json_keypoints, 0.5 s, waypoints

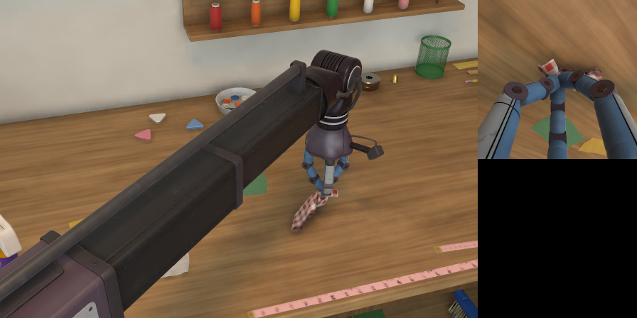R 897 -95 878, 1 -2 -100, -83 55 -2, 0, tips 0 -4 146, 9 4 146, -6 4 145. Camera 84 -362 1580, 69 39 -60, 49 -87 0
{"arm": {"points": [895.9, -92.0, 997.6, 904.9, -100.5, 877.8, 888.2, -89.4, 877.4], "thumb": [0.0, -3.8, 145.6], "index": [8.5, 3.9, 145.8], "middle": [-5.7, 3.9, 145.4]}}

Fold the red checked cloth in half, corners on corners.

{"arm": {"points": [888.5, -100.1, 1003.5, 924.2, -152.4, 896.9, 873.1, -120.5, 882.2], "thumb": [0.0, 24.5, 124.1], "index": [-26.4, -15.8, 112.9], "middle": [27.1, -16.2, 112.7]}}
